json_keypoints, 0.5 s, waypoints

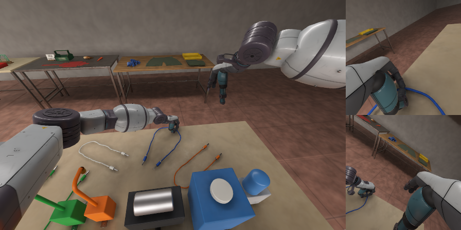R 612 -272 1248, 0 0 -100, 100 0 0, 119, tips 21 -14 152, 30 130 154, 6 130 155. L 758 -105 843, -13 -21 -97, -84 54 0, 0, tips 24 -47 133, 28 -64 136, 9 -56 79. Base. Camera 125 -10 1548, 75 -9 -65, -11 -99 0
{"right": {"points": [612.2, -272.3, 1368.5, 542.7, -272.3, 1248.4, 681.7, -272.4, 1248.5], "thumb": [21.3, -13.6, 151.9], "index": [30.0, 129.6, 153.6], "middle": [5.7, 130.3, 154.5]}, "left": {"points": [774.2, -79.7, 959.5, 749.7, -99.4, 843.2, 766.6, -110.1, 843.2], "thumb": [24.0, -46.9, 132.6], "index": [28.3, -64.3, 135.7], "middle": [8.7, -55.8, 79.4]}, "base": [0.0, 0.0, 0.000]}

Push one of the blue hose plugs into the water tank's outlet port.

{"right": {"points": [612.2, -272.4, 1369.0, 542.8, -272.4, 1248.9, 681.8, -272.4, 1249.0]}, "left": {"points": [774.7, -79.8, 960.3, 744.6, -96.0, 844.1, 772.8, -113.8, 844.0], "thumb": [24.2, -34.2, 132.8], "index": [25.5, -82.1, 134.7], "middle": [8.7, -54.0, 92.6]}}
